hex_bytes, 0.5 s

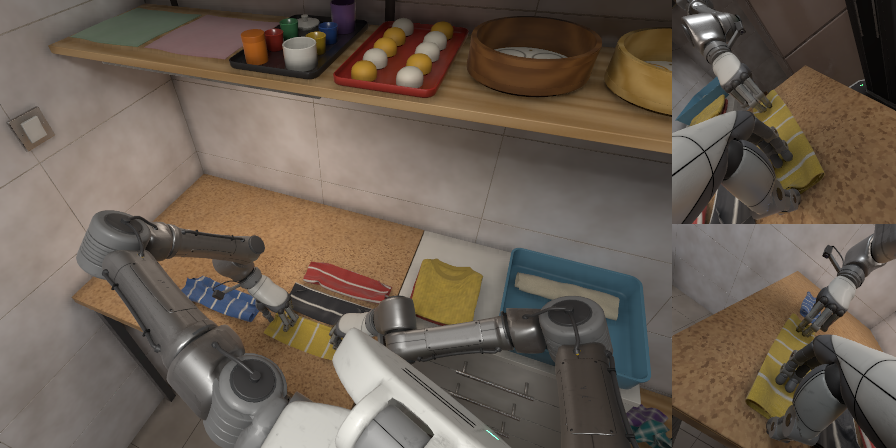R -16 989 549, -3 100 1, -91 -3 41, 41, tips 14 20 135, 26 78 135, 7 77 135, -11 43 72. L -216 989 640, 3 100 -1, -91 3 41, 37, tips 14 -25 134, 26 -78 136, 7 -78 136, -11 -44 71. Base. Camera 1806, -4 69 72, 100 5 0

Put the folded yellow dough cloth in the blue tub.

8018507EF7D37FA802CE57FC7EA8038017CF8018017F18038008008008037B480682D8017FADE580974C7D17F485C7E48008547E48007FF7D9800800800
